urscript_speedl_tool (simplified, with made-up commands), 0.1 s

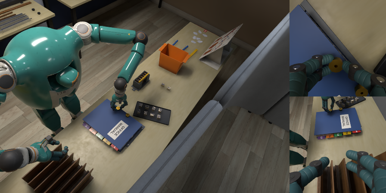R -243 882 366, 40 73 54, 78 4 -63, 29, tips 0 -24 145, 12 23 146, -12 23 146. L -6 1099 745, 0 100 0, 98 0 20, 13, tips 0 15 144, 12 -15 145, -12 -16 146. Base. Camera 1152, 12 78 61, 99 -15 0

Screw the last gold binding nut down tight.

right: speedl(in_tool([0.000, 0.000, 0.000, 0.00, 0.00, 0.00]), a=5)
right: rq_move(196)
right: set_thumb([0.000, 0.000, 0.000])
right: set_index([0.000, 0.000, 0.000])
right: set_middle([0.000, 0.000, 0.000])
left: speedl(in_tool([-0.004, 0.006, 0.001, -0.08, 0.02, 2.27]), a=5)
left: rq_move(255)
left: set_thumb([0.000, 0.000, 0.000])
left: set_index([0.000, 0.000, 0.000])
left: set_middle([0.000, 0.000, 0.000])
set_base([0.000, 0.000, 0.00])
